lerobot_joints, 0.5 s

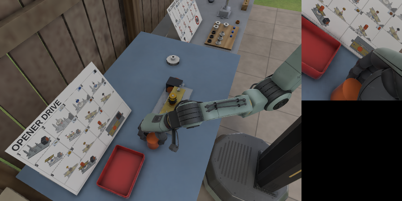R joints -46 16 91 -26 -80 45, 539 366 47, 0 0 -100, 100 -1 0, 42, tips 20 26 148, 31 87 150, 7 87 149, -14 52 68. Torso joints 732. Camera 366 686 778, 29 -54 -79, -91 -42 -4
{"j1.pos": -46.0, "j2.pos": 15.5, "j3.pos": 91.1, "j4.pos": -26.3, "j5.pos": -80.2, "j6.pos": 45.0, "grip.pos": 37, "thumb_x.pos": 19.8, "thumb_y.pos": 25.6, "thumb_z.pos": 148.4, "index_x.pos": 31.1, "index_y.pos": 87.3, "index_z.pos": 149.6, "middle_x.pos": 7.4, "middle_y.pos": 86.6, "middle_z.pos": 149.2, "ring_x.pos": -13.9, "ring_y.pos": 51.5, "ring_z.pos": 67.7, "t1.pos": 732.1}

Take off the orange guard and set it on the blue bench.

{"j1.pos": -45.9, "j2.pos": 15.5, "j3.pos": 91.1, "j4.pos": -26.3, "j5.pos": -80.1, "j6.pos": 45.0, "grip.pos": 39, "thumb_x.pos": 19.7, "thumb_y.pos": 24.5, "thumb_z.pos": 148.4, "index_x.pos": 31.0, "index_y.pos": 88.4, "index_z.pos": 149.7, "middle_x.pos": 7.5, "middle_y.pos": 88.0, "middle_z.pos": 149.5, "ring_x.pos": -14.1, "ring_y.pos": 50.7, "ring_z.pos": 68.3, "t1.pos": 732.1}
